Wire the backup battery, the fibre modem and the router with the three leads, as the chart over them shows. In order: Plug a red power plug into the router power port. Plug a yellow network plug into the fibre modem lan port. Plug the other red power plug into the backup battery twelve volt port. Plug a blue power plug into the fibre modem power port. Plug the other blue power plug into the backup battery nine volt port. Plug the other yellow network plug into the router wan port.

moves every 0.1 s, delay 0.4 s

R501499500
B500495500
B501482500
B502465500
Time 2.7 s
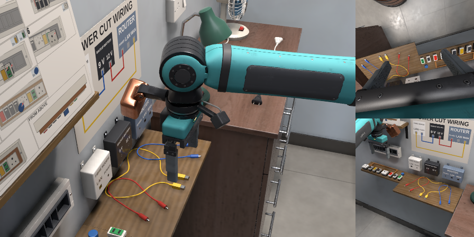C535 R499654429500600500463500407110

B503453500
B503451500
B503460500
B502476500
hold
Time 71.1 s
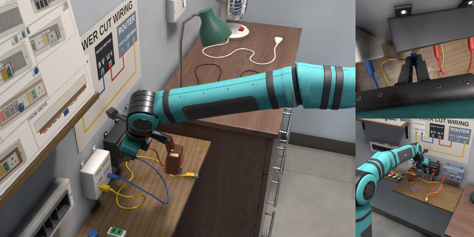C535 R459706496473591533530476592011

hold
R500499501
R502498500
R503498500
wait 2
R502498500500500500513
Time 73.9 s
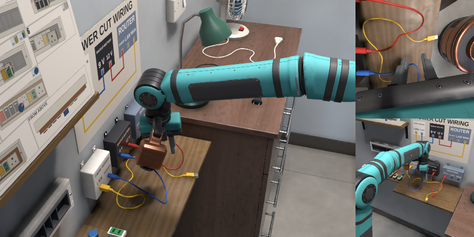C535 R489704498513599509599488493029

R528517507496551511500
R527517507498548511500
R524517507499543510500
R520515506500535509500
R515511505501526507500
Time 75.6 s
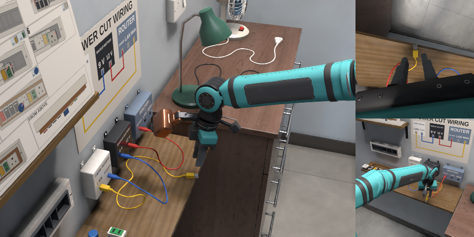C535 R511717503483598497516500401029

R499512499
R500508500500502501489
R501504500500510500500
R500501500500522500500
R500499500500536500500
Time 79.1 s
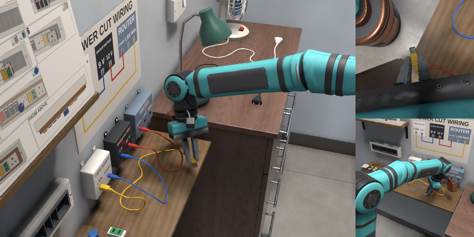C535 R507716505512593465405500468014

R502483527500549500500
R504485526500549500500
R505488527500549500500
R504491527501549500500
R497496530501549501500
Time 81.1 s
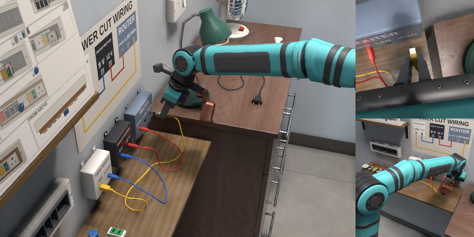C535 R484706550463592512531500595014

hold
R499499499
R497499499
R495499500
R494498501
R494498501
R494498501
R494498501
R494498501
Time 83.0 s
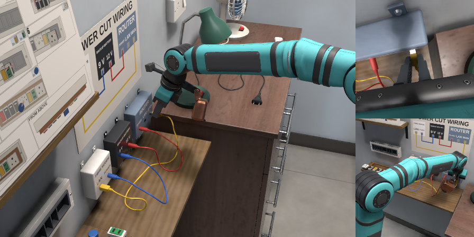C535 R478707551464593512531500595014

hold
hold
R500498499
R502498499
R503498499
hold
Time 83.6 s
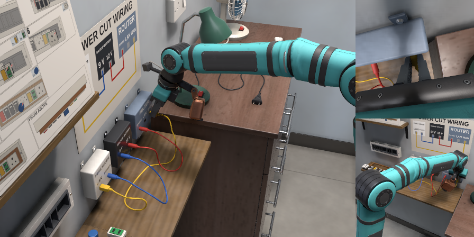C535 R476707552465593511531500595014

hold
R502498498500500500512
hold
hold
hold
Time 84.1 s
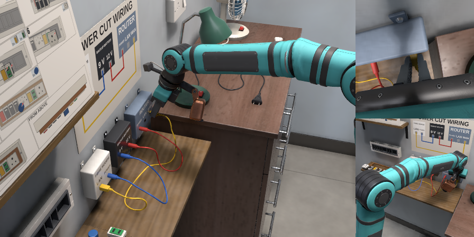C535 R476707552463592512531500595014

R502497499
R507488497
R515476494500500501514
R525463487
R532456479501500503500
R533455468502500505500
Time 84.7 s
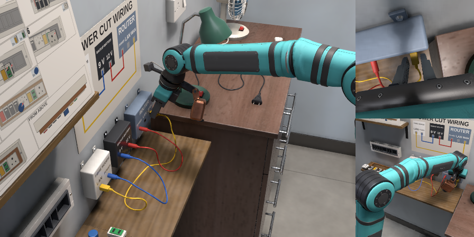C535 R476706552463592512531500595026

R530457459503500507500
R525462451503500510500
R521467446504500511500
R517474446504500512500
R513480448504500512500
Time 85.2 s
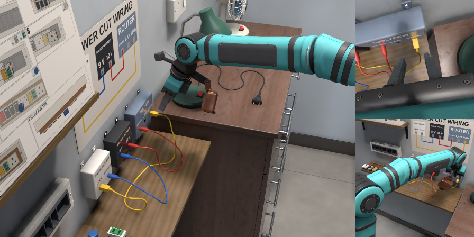C535 R484695547462592512531501595040

R509486457503500510500
R506491466502500508500
R504494479
hold
hold
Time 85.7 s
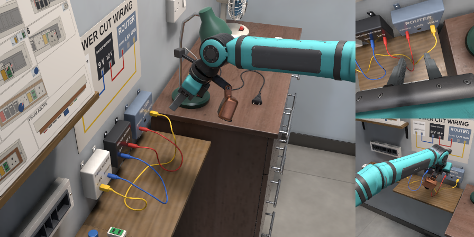C535 R494680525447583517531500595040

hold
hold
hold
hold
hold
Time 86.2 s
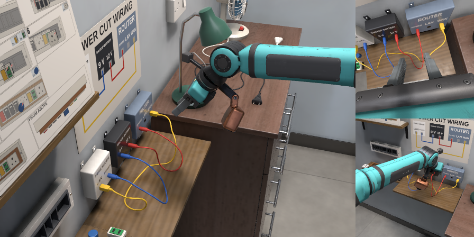C535 R496678516442579519531500595040

hold
hold
hold
hold
hold
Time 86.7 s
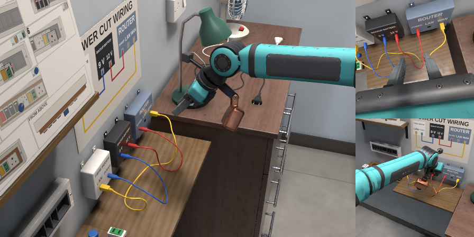C535 R496678516442579519531500595040

hold
hold
hold
hold
hold
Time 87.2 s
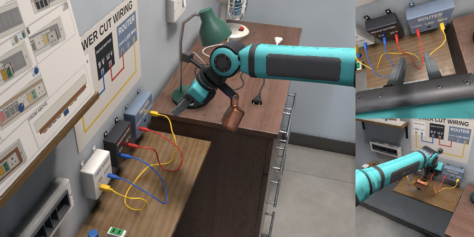C535 R496678516442579519531500595040

done
